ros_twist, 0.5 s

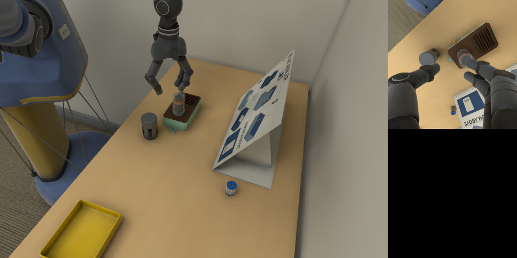R 551 -382 178, -1 -1 -100, 91 41 -1, 53, tips 0 -38 176, 15 38 178, -15 37 178. Base. Camera 524 -1115 686, 12 71 -69, 99 -12 5

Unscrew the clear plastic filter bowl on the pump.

twist: {linear: {x: 0.049, y: 0.033, z: -0.111}, angular: {x: 0.00, y: -0.01, z: -0.97}}
gripper: {position: 0.054}
thumb: {thumb_x: 0.000, thumb_y: -0.001, thumb_z: -0.001}
index: {index_x: 0.000, index_y: -0.003, index_z: -0.001}
middle: {middle_x: 0.000, middle_y: 0.001, middle_z: -0.001}
cmd_vel: {linear: {x: 0.000, y: 0.000}, angular: {z: 0.000}}
